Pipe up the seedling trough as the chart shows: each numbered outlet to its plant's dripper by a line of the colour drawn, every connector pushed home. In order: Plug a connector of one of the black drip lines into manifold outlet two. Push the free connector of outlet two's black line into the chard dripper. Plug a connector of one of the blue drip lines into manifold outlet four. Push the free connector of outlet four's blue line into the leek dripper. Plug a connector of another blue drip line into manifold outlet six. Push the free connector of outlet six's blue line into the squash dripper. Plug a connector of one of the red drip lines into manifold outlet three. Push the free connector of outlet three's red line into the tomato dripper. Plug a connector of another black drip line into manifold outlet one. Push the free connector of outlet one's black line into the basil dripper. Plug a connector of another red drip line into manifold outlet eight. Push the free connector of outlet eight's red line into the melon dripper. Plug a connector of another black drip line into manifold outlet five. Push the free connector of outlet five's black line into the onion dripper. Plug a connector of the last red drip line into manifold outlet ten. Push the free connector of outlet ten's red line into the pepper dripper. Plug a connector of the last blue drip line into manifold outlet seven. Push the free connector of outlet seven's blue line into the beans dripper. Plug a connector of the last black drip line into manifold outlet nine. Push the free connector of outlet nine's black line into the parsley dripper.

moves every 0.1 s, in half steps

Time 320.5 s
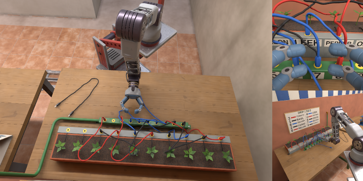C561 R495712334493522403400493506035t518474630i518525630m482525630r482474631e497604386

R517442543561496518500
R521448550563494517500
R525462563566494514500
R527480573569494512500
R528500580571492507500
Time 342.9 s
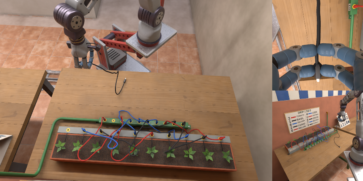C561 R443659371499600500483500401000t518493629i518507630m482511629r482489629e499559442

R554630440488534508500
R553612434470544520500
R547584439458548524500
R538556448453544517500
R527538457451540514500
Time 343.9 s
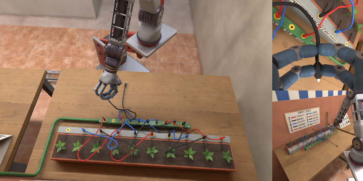C561 R461689343474573437427442463000t518493629i518507631m482511629r482489629e502563430

R526518460443518471500
R524524456438516460500
R524532452428516447500
R521540451422512439500
R520548453423506436500
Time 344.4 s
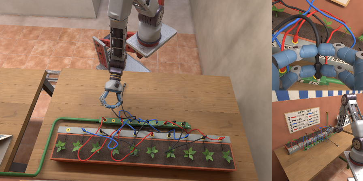C561 R468696331486534407405469503000t518493629i518507631m482511630r482489629e490578411

R510558460428498443500
R503570468436494452500m500473479
R498568481453494469500
R496556491475496485500
R496536495
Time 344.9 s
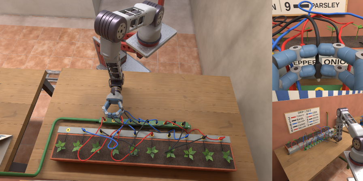C561 R469710325494499400400501506000t518493629i518507631m482511630r482489629e475614390

R497518497498500501500
hold
hold
R500500500
hold
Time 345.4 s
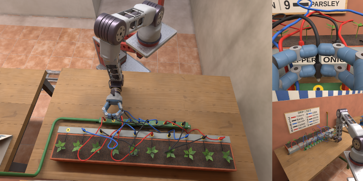C561 R469711325494498400400500506000t518493629i518507631m482511630r482489629e474617389

hold
hold
hold
hold
hold
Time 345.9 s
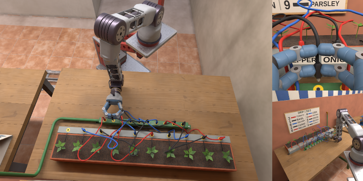C561 R469711325494499400400500506000t518493629i518507631m482511630r482489629e474617389

hold
hold
hold
hold
hold
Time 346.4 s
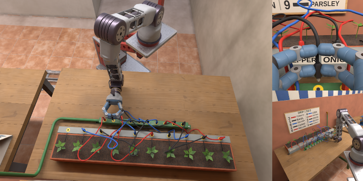C561 R469711325494499400400500506000t518493629i518507631m482511630r482489629e474617389

hold
hold
hold
R501506502
R501512506502500499500
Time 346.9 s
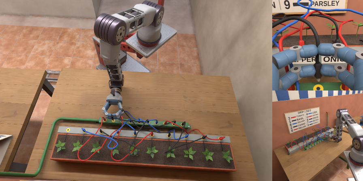C561 R469712325494499400400500506000t518493629i518507631m482511630r482489629e474617389

R501516506
R501516506502500499500
R503514501t501517487
R501510497
R500508496
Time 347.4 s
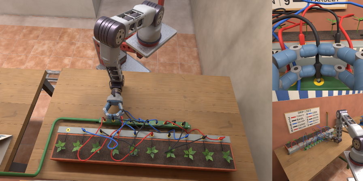C561 R469716326494500400400501506000t518493629i518507631m482511630r482489629e473620388

R498508496
R499510498
R500512500
R501516502
R501520502
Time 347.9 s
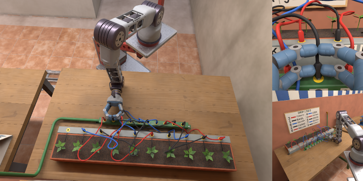C561 R469718325494499400400501506000t518493629i518507631m482511630r482489629e473622387

R501522502
R501524502
R501522502
hold
R501510502r500528480
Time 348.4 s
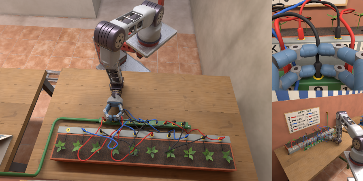C561 R469719325494499400400501506000t518493629i518507631m482511630r482489629e473624387

R501502502
R501500502
R500498500i500471475
hold
hold
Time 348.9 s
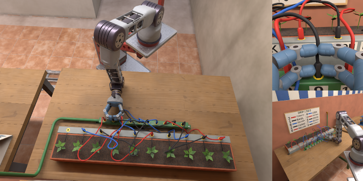C561 R469719325494500400400501506000t518493629i518507631m482511630r482489629e473624387

R500498500
hold
hold
hold
Rt500516488i500473477m500474480r500526481
